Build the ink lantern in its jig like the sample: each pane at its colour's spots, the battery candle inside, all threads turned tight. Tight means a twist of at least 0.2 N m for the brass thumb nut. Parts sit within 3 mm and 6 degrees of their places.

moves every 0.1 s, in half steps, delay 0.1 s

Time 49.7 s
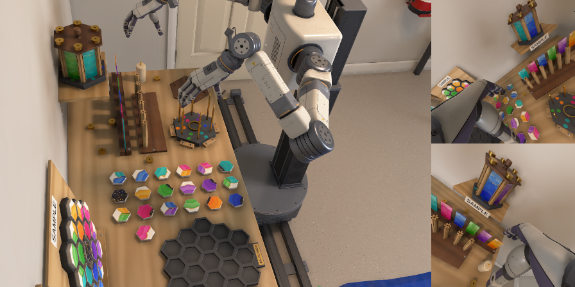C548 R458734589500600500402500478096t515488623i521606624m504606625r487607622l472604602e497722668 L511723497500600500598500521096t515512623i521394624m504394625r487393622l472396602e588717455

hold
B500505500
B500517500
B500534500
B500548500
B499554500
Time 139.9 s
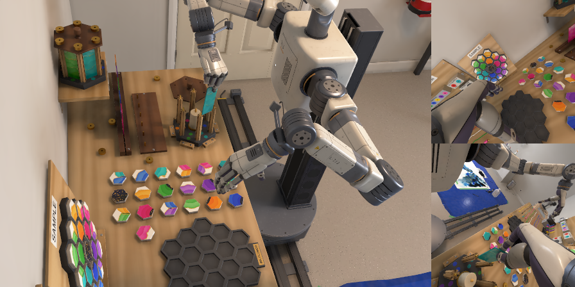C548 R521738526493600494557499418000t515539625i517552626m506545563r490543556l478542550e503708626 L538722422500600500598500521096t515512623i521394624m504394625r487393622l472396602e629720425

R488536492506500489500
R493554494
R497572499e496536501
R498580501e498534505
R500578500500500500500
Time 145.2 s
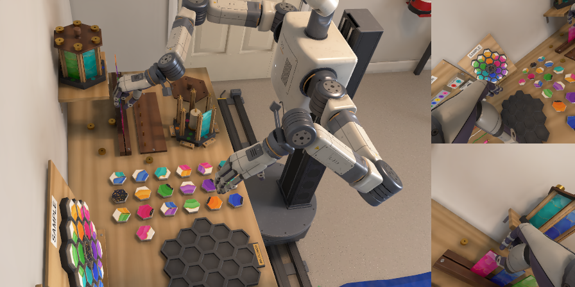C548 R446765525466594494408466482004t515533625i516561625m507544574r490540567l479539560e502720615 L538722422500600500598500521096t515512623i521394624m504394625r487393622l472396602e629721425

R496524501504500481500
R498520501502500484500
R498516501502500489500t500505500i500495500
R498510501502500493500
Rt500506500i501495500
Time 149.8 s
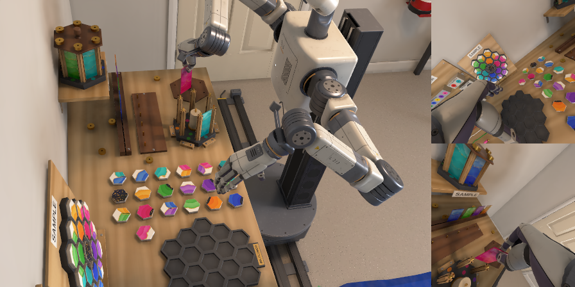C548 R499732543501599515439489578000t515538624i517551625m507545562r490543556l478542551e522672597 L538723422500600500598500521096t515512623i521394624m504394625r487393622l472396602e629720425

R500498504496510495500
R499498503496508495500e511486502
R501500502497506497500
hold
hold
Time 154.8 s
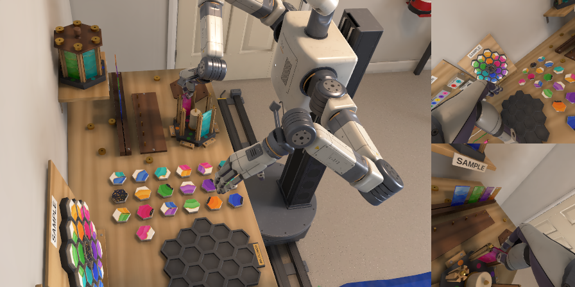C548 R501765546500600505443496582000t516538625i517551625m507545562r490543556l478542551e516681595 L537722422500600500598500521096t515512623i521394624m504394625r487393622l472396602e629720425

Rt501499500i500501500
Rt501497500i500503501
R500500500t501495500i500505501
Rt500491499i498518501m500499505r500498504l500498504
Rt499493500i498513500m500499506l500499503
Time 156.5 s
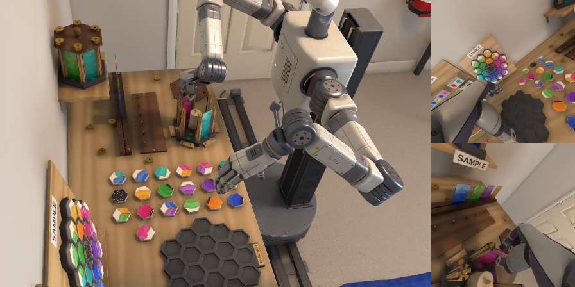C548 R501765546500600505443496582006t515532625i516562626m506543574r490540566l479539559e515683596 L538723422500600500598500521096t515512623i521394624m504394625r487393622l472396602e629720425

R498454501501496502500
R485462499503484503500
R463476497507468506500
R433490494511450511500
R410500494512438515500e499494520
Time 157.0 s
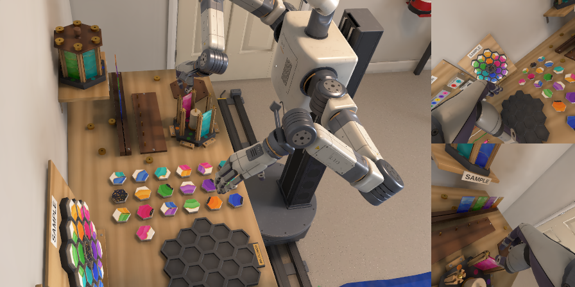C548 R496756545496600507432492573004t515533625i516561626m506544574r490540566l479539559e517678599 L538722422500600500598500521096t515512623i521394624m504394625r487393622l472396602e629720425

R395506495511432517500e487510537
R391510495508428521500e466538562
R391516495506430521500e452568581
R389522496502432521500e458570585
R392522497501438519500
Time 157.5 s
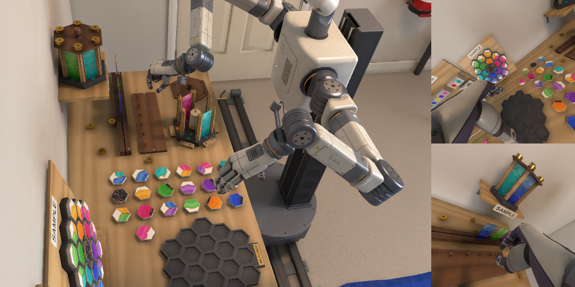C548 R470758544476597508406475523004t515533625i516561626m506544574r490540566l479539559e511685609 L538722422500600500598500521096t515512623i521394624m504394625r487393622l472396602e629720425

R397520499498446518500
R409516499498456516500
R422516498498468511500e491528531
R441512497498478507500e494520517
R459510499497486503500e497512508
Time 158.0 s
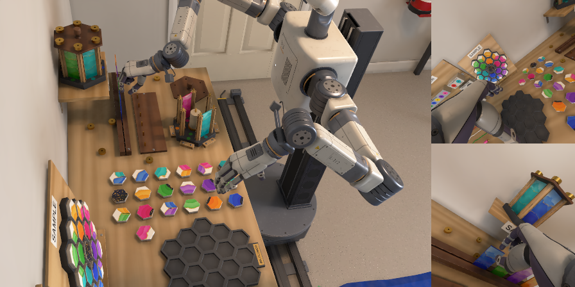C548 R446762542464593496408464486004t515533625i516561626m506544574r490540566l479539559e506695623 L538722422500600500598500521096t515512623i521394624m504394625r487393622l472396602e629720425

R478506500
R489500500
hold
hold
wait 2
R498510501502500493500
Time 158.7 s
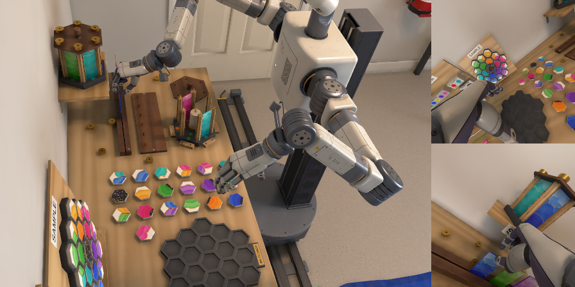C548 R442763542463593493409463483004t515533625i516561626m506544574r490540566l479539559e506697624 L538722422500600500598500521096t515512623i521394624m504394625r487393622l472396602e629720425

R496520501503500486500
R496526501504498481500
R497526499504498481500
R497522499502500484500
R499516498502500489500
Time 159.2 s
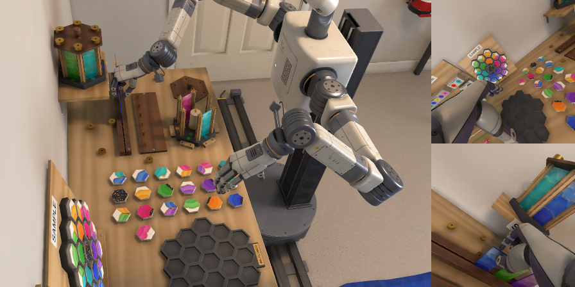C548 R442769542475597495405475481004t515533625i516561626m506544574r490540566l479539559e505698623 L538722422500600500598500521096t515512623i521394624m504394625r487393622l472396602e629720425

R500508500502500493500
hold
hold
Rt500506500i501494500
hold
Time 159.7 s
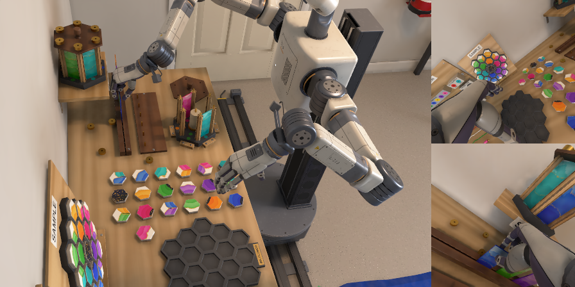C548 R442770542480598496404479481004t515533625i516561626m506544574r490540566l479539559e505699622 L538722422500600500598500521096t515512623i521394624m504394625r487393622l472396602e629720425

Rt500506500i501493500
Rt499506499i500493499
Rt500502499i500497499
Rt501506497i501493497m500500498r500500499l500501499
R500498500t501509496i501491496m500500497r500500497l501500497
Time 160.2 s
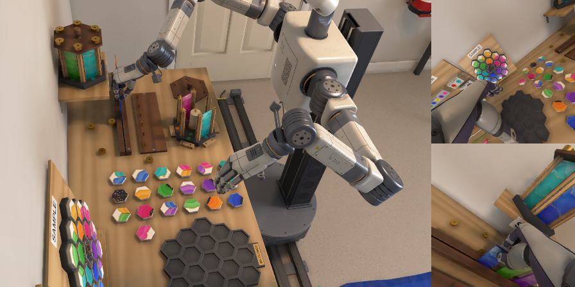C548 R442770542479598496404479481000t515539625i516554626m506544574r490540566l479539559e505699622 L538722422500600500598500521096t515512623i521394624m504394625r487393622l472396602e629720425

R500488500t501509497
R503474501m500500497r500500497l501500497
R505464502m500500497r500500497l501500497e508474505
R509456501m500500497
R525440499m500500497r500500497l500500498
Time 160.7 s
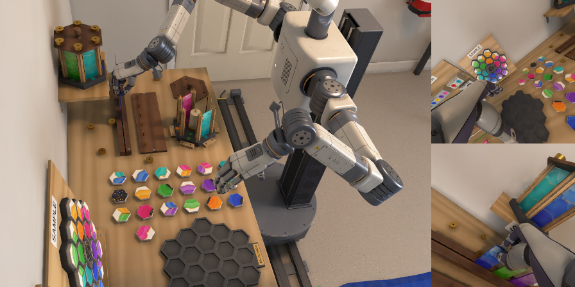C548 R442765543479598496404479481000t515540624i516553625m506544570r490540561l480539555e506697623 L538722422500600500598500521096t515512623i521394624m504394625r487393622l472396602e629720425

R544426496
R564418494502500499500m500500497r500501497l500501498e525444514
R581422492e530438510
R591426491503502497500m500500497l500501498e532440505
R594434489503502497500e531446503
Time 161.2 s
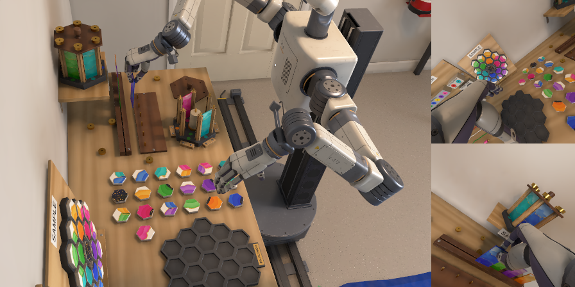C548 R454749542479598497404479481000t515540624i516553625m506544566r491540558l479540553e511685626 L538722422500600500598500521096t515512623i521394624m504394625r487393622l472396602e629720425

R596440489505502496500m500501498r499501499l500501499e531448497
R598444488505502496500e532450494
R603448488505502496500e532452490
R605452488505502496500m500500499r500501499l500501499e534454487
R607460489505502496500e535454480
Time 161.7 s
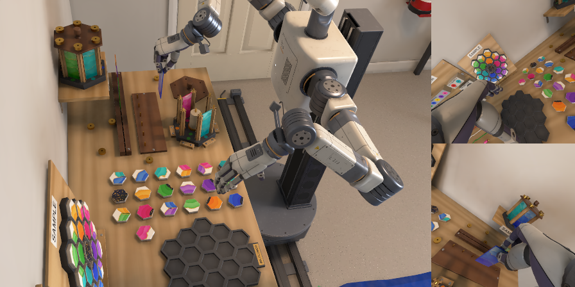C548 R481732539482598500403482482000t515540624i516553625m506545564r490541557l479541551e519672626 L538722422500600500598500521096t515512623i521394624m504394625r487393622l472396602e629720425

R611468487505502496500
R613480488505502496500
R611490487505502496500
R605502489505502496500e532470460
R594508489506502498500e530472461
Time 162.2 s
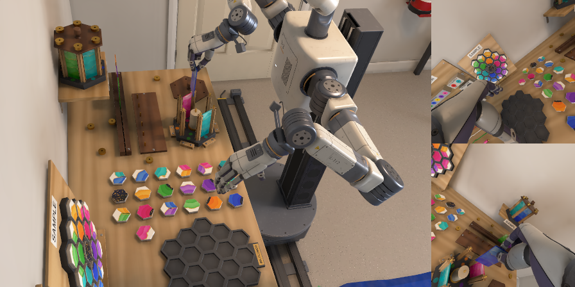C548 R509727537484599505403485483000t515540624i516553625m506545563r490542556l478542551e527662620 L538722422500600500598500521096t515512623i521394624m504394625r487393622l472396602e629720425

R574514491e522480463
R555516494503502497500e514490471
R531518497e505496481
R513518499501500497500
R502514499
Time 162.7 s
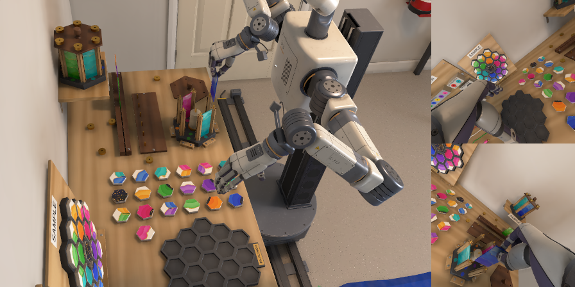C548 R523730535485599507402487484000t515540624i516553625m506545563r490542556l478542551e532658612 L538722422500600500598500521096t515512623i521394624m504394625r487393622l472396602e629720425

hold
hold
hold
hold
hold
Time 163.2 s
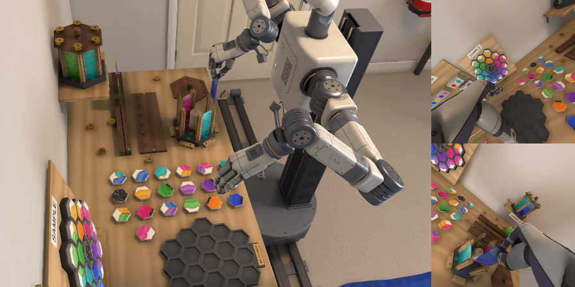C548 R523732535486599508402487484000t515540624i516553625m506545563r490542556l478542551e532658611 L538722422500600500598500521096t515512623i521394624m504394625r487393622l472396602e629720425

hold
R499502503
R499504503500502500500
R499510503
R500512500
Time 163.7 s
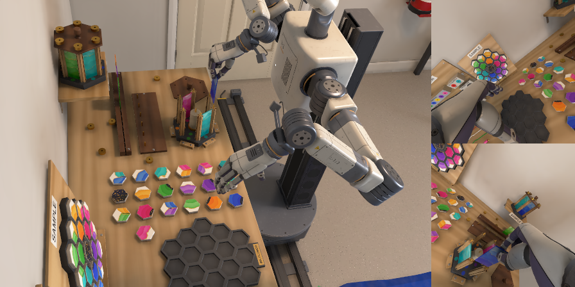C548 R523732536486599508402487485000t515540624i516553625m506545563r490542556l478542551e532658611 L538722422500600500598500521096t515512623i521394624m504394625r487393622l472396602e629720425

R500516500
R500514500
R500512500
R500508500
R500508500
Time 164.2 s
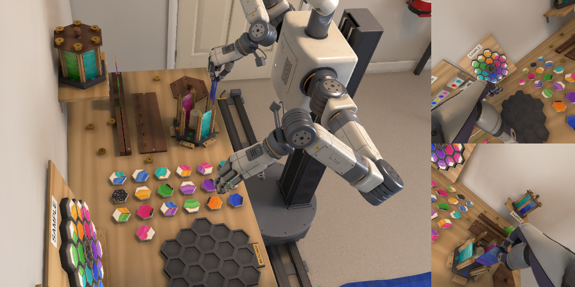C548 R523735536486599508402487485000t515540624i516553625m506545563r490542556l478542551e531659610 L538722422500600500598500521096t515512623i521394624m504394625r487393622l472396602e629720425

R500508500
hold
R501502497
hold
hold
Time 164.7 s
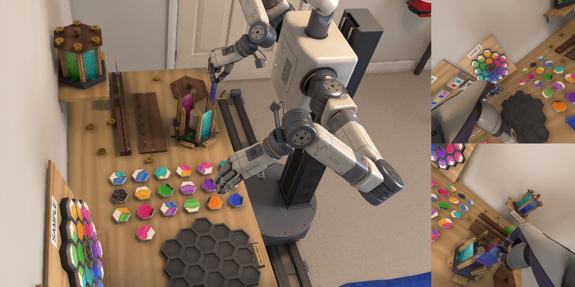C548 R523737536486599508402487485000t515540624i516553625m506545563r490542556l478542551e530660609 L538722422500600500598500521096t515512623i521394624m504394625r487393622l472396602e629720425

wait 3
R500502500
R500504500
R500506500
R500504500
hold
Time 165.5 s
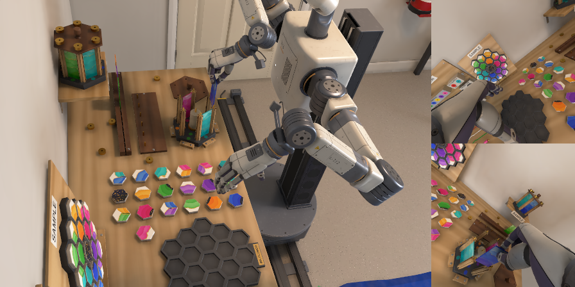C548 R523737535486599508402487485000t515540624i516553625m506545563r490542556l478542551e530660608 L538722422500600500598500521096t515512623i521394624m504394625r487393622l472396602e629720425

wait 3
R500500500
hold
hold
R498508507494500500500
R499518513489500500500
R499530515489500498500
R498540511490498497500
R498558505e482518488
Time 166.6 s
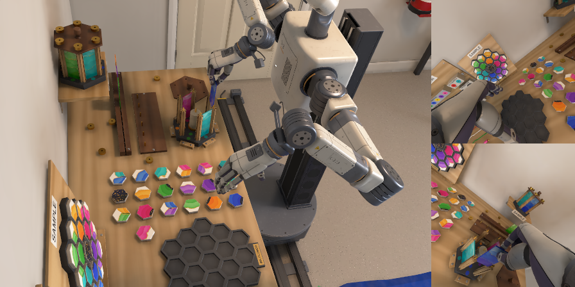C548 R523741537486599502402487486000t515540624i516553625m506545563r490542556l478542551e528661611 L538722422500600500598500521096t515512623i521394624m504394625r487393622l472396602e629720425

R499574503e483522468
R502580499
R502576499
R500564500
R500552500
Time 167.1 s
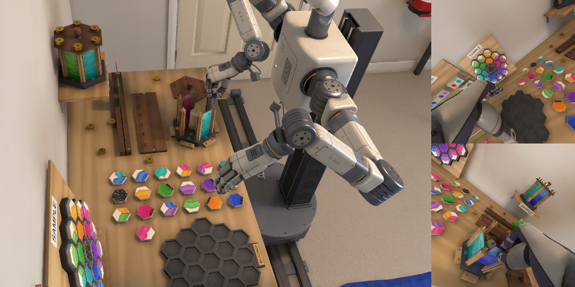C548 R523758538487599500402487485000t515540624i516553625m506545563r490542556l478542551e523668604 L538723422500600500598500521096t515512623i521394624m504394625r487393622l472396602e630720425

R500536500
R500524500t501507498i501495498r500501500
R500512500t500502499i500498499
Rt500499500i500501500r500499500
Rt500496500i500503500r500499500
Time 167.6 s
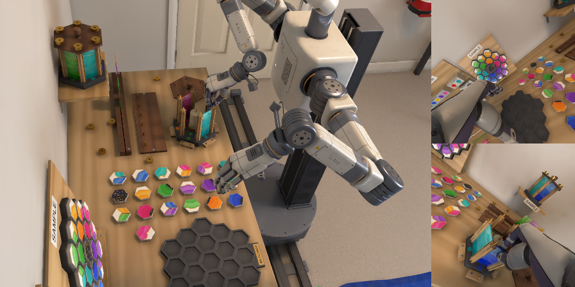C548 R523766538487599500402487485000t515540624i516554625m506545563r490543556l478542550e521672599 L538723422500600500598500521096t515512623i521394624m504394625r487393622l472396602e630720425

Rt500495500i499505500
Rt500493500i499507500m500498503r500499504l501498502
Rt500496500m500497505l501498505
Rm500499507r500499507
Rl500499503
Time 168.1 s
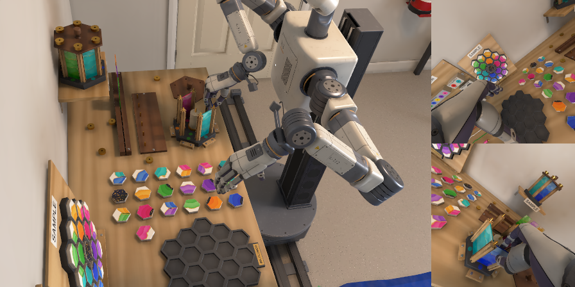C548 R523767538487599500402487485004t515533624i516560625m506543566r490541559l479540552e521673599 L538723422500600500598500521096t515512623i521394624m504394625r487393622l472396602e630720425

Rm500500504r500500504l500499504
Rm500500502
Rm500500502r500500502l500500503
Rm500500502r500500502
Rm500500502l500500501
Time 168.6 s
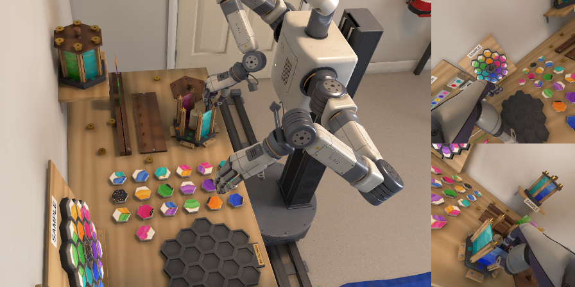C548 R523766538487599500402487485005t515532624i515562625m506543572r490540565l479539559e521672599 L538722422500600500598500521096t515512623i521394624m504394625r487393622l472396602e630720425

R500490500m500501502
R500472500e512480515
R500458500t500502500i500497500
R498452501t501506498i501493498m500500498r500500498l500501498
R482458505499500503500t500502500i500498500m499500500r499500500l501500500
R458464512498500507500t500499501i500502501m500500501l500500501
